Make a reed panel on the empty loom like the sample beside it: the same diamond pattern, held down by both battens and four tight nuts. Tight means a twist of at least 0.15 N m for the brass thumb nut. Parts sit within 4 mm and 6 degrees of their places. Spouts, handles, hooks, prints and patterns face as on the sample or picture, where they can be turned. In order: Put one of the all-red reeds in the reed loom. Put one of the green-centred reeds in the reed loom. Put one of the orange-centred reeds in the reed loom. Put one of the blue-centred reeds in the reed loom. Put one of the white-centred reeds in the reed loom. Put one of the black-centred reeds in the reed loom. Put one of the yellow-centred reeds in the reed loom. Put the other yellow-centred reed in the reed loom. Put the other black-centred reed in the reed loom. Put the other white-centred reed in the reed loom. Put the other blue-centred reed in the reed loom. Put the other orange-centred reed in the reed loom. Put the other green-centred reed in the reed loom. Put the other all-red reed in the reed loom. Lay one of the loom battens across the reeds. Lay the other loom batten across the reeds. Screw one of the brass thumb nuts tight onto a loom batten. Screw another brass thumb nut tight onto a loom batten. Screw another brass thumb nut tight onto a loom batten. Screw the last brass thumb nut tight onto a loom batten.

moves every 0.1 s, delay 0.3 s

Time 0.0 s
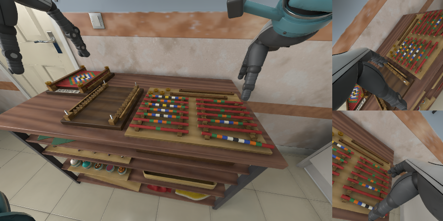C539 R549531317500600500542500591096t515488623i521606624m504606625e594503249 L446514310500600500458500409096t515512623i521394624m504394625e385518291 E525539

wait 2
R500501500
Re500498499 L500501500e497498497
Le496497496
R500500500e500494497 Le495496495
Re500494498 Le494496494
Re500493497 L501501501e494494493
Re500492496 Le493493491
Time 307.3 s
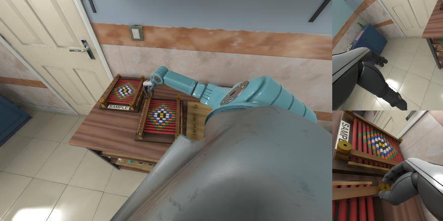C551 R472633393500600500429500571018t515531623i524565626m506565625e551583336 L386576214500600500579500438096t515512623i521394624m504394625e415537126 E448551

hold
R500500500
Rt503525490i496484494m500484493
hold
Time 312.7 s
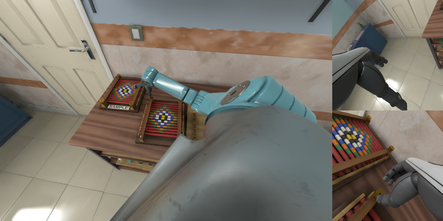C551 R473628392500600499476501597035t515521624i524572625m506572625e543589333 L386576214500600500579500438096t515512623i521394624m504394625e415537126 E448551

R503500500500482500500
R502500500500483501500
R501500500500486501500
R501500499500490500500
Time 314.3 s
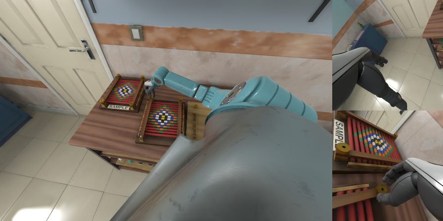C551 R474632390500600499438500578031t515525624i524570625m506571625e553586334 L386576214500600500579500438096t515512623i521394624m504394625e415537126 E448551

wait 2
R500499500500500499500t500505500i500495500m500494499
R499499500500501499500t500510500i500490500
Rt500507500
R500500500500502500500i500495500m500501500
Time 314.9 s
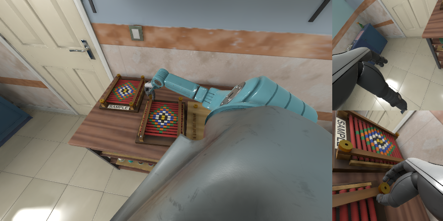C551 R474634389500600499438500578033t515523624i524571625m506571626e552586334 L386576214500600500579500438096t515512623i521394624m504394625e415537126 E448551

R500500500500510500500t501507498i499498499m500496499
R500501499500520500500t502522492i498491496m500489496
R500500500501525500500t504535484i497483493m499482492
R500500500501526500500t506537482i497481492m499481491
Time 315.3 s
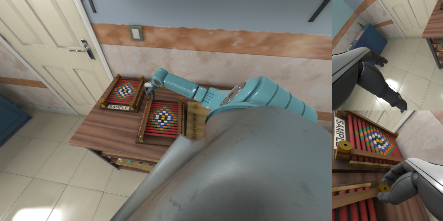C551 R474633390501600500440501580023t515528625i524564626m506567625e551587334 L386576214500600500579500438096t515512623i521394624m504394625e415537126 E448551

R500500501500527500500i497481493m499480491
R501499501500526499500t510536483
R501499501500517499500t513536483m499479491
Rt515536482i496484494
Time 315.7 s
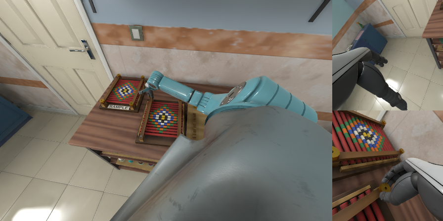C551 R474633389500600500471500596018t510532623i524563624m506566625e544592330 L386576214500600500579500438096t515512623i521394624m504394625e415537127 E448551

Rt516536483i496486494
R501500500500500500500t517535484
hold
Rt518535483
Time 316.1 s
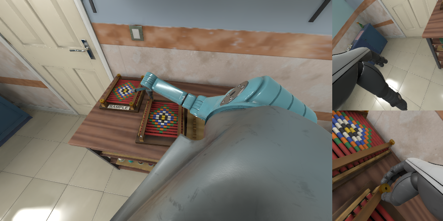C551 R474633389500600500490500600017t507532623i525561624m508567625e540593329 L386576214500600500579500438096t515512623i521394624m504394625e415537126 E448551

hold
Rt519535483i496485494
Rt514526490i497489496m498485494
Rt504508498i499496499m499495498
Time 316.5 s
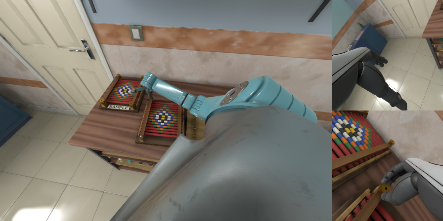C551 R474633389500600500490500599017t508531623i525561624m508567625e540593329 L386576214500600500579500438096t515512623i521394624m504394625e415537126 E448551

Rt499500500i501500500m500501500
Rt499499500i500501500
Rt500498500i500502500m500502500
R500500500t501498500i499502500m500502500
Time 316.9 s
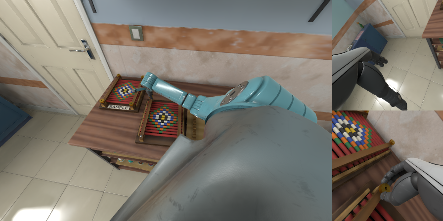C551 R474633389500600500489500599019t508530623i525562625m508567625e540593329 L386576214500600500579500438096t515512623i521394624m504394625e415537126 E448551

Rt502492500i499506500m500506500
Rt505489500i499513500m500509500
Rt505491501i499513500m499506500
Rt505495501i499506501m499501500
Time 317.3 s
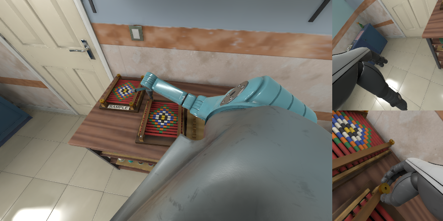C551 R474633389500600500490500600024t508528623i525565625m508570626e540593329 L386576214500600500579500438096t515512623i521394624m504394625e415537126 E448551

hold
Rt502500500i500498500
hold
hold
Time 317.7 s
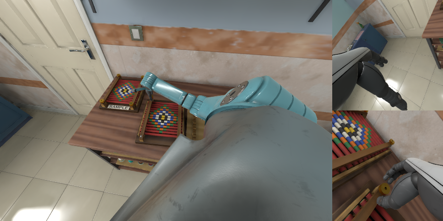C551 R474633389500600500490500600044t513518624i524577625m507576626e540593329 L386576214500600500579500438096t515512623i521394624m504394625e415537126 E448551

R500499500
hold
R501497500
R502490500500499500500
R507484499500497500500
R522482497500490500500
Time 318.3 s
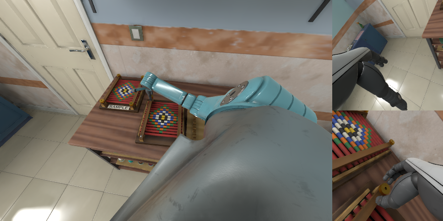C551 R474633389500600500490500600042t515518624i524575625m507575626e540593329 L386576214500600500579500438096t515512623i521394624m504394625e415537126 E448551

R539486495500483500500
R551493493500479500500
R554498492499478500500
R555501492499478500500
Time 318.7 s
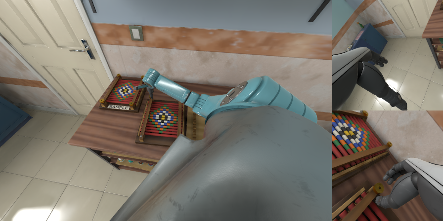C551 R480627389500600500481500598042t515518624i524575625m507575626e552590330 L386576214500600500579500438096t515512623i521394624m504394625e415537126 E448551

R554501492500478500500
R554502491500477500500
R555502491499477500500
R556502492499478500500e535476476
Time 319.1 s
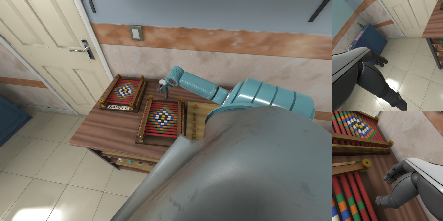C551 R502626385500600500451500587042t515518624i524575625m507575626e580578326 L386576214500600500579500438096t515512623i521394624m504394625e415537126 E448551

R556502493499478499500e527484475
R556503493500478499500e521489476
R554504493500479500500e514495479
R548514493500482500500
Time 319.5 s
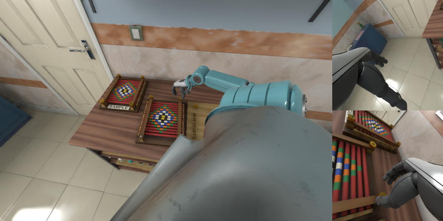C551 R525626382500600500425500567042t515518624i524575625m507575626e596568316 L386576214500600500579500438096t515512623i521394624m504394625e415537126 E448551

R538523494500486500500
R523526496500492499500
R509521498
R502512500
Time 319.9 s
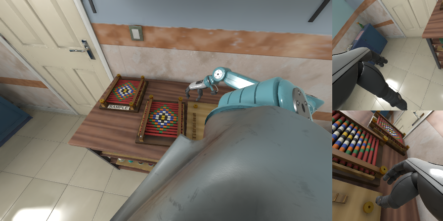C551 R546631380500600500410500544042t515518624i524575625m507575626e599568309 L386576214500600500579500438096t515512623i521394624m504394625e414537127 E448551

R500504500500500500500
hold
hold
hold
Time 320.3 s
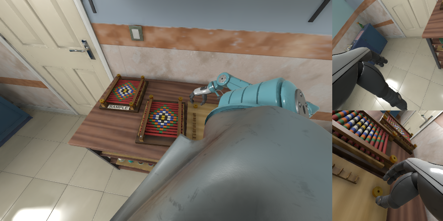C551 R550638379500600500408500540042t515518624i524575625m507575626e598571308 L386576214500600500579500438096t515512623i521394624m504394625e415537126 E448551

hold
R499509501t500503500i500497500m500496500
R499518502t500508500i500492500m500490500
R499520501500499500500t500502500i500497500m500498499
R499515500t501511498i499495499m499495498
R500509500t500501500i500498500m500497500
